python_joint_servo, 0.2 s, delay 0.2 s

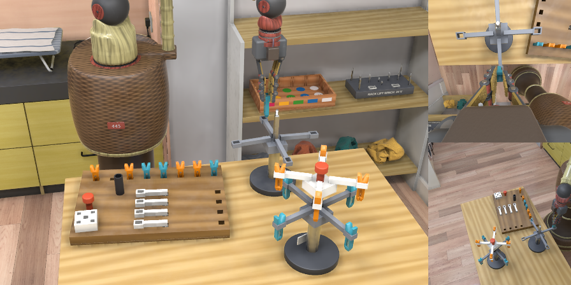R joints -51 21 23 79 -2 54 43, 448 496 250, 4 0 -100, 14 -99 0, 13. Torso joints 276. Camera 1973 252 1059, -84 5 -54, 6 100 0
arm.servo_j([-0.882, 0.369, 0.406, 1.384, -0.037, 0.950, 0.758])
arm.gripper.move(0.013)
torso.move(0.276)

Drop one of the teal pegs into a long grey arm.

arm.servo_j([-0.887, 0.353, 0.418, 1.408, -0.038, 0.930, 0.763])
arm.gripper.move(0.010)
